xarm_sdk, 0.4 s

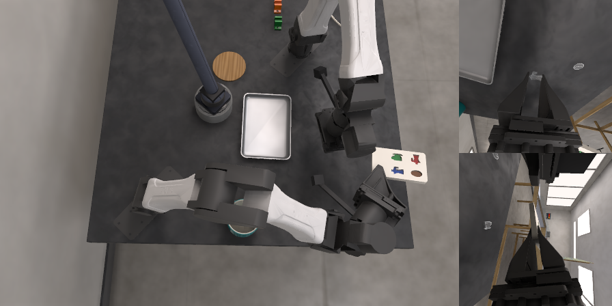R 422 94 119, 0 99 -14, -23 13 96, 8. L 259 136 52, 1 -1 -100, 63 78 0, 24. Camera 317 -287 927, -20 22 -95, 74 67 0
right.set_servo_cartesian([421.8, 94.4, 118.6, 98.1, 13.1, -178.1])
right.set_gripper_position(94)
left.set_servo_cartesian([259.5, 135.8, 52.2, -179.7, 0.8, 141.1])
left.set_gripper_position(269)

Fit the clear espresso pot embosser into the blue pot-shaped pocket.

right.set_servo_cartesian([421.7, 94.5, 118.7, 98.2, 13.1, -178.1])
right.set_gripper_position(38)
left.set_servo_cartesian([334.5, 131.6, 104.4, -183.0, 5.8, 134.7])
left.set_gripper_position(233)
